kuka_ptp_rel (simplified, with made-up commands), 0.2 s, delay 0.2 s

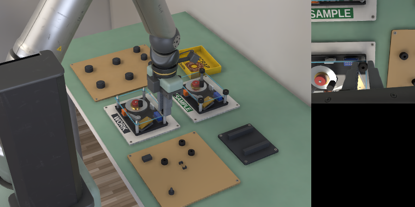R joints 89 30 15 125 -16 27 -155, 136 -394 863, 0 1 -100, -100 -6 0, 17. Torso joints 529. Base. Camera -770 95 1657, 71 -36 -60, -46 -89 -2

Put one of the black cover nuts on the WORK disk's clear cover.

PTP_REL {A1 -1.65, A2 -0.23, A3 -1.80, A4 0.17, A5 1.47, A6 -0.45, A7 4.76}
GRIP(8.8)
